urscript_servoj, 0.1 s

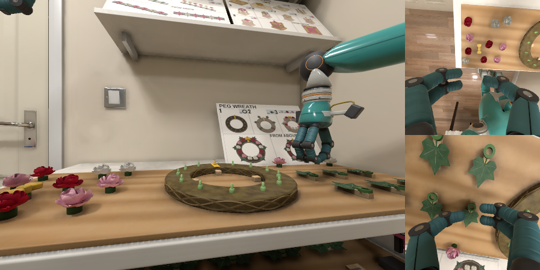R joints 109 89 -77 101 102 -88 -72, 507 -350 912, 0 1 -100, -32 95 1, 23, tips 0 -21 129, 12 19 131, -12 19 131. L joints 163 77 -106 81 -55 110 -53, 480 284 1178, 0 0 -100, 0 -100 0, 32, tips 0 25 130, 12 -24 131, -12 -24 131. Torso joints 383. Base. Head -9 0. Camera 184 -15 980, 99 -16 0, -16 -99 0
servoj([1.9084, 1.5590, -1.3515, 1.7585, 1.7888, -1.5302, -1.2569]) # right
rq_move(209) # right
set_thumb([0.000, -0.021, 0.129]) # right
set_index([0.012, 0.019, 0.131]) # right
set_middle([-0.012, 0.019, 0.131]) # right
servoj([2.8479, 1.3363, -1.8487, 1.4149, -0.9680, 1.9207, -0.9242]) # left
rq_move(190) # left
set_thumb([0.000, 0.025, 0.130]) # left
set_index([0.012, -0.024, 0.131]) # left
set_middle([-0.012, -0.024, 0.131]) # left
set_torso([0.383])
set_base([0.000, 0.000, 0.0000])
set_head([-0.1636, -0.0008])

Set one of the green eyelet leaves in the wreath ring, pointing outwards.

servoj([1.8971, 1.5505, -1.4107, 1.7609, 1.7720, -1.4633, -1.2831]) # right
rq_move(208) # right
set_index([0.012, 0.020, 0.131]) # right
set_middle([-0.012, 0.020, 0.131]) # right
servoj([2.8466, 1.3375, -1.8492, 1.4166, -0.9681, 1.9194, -0.9243]) # left
rq_move(189) # left
set_index([0.012, -0.024, 0.130]) # left
set_middle([-0.012, -0.024, 0.130]) # left
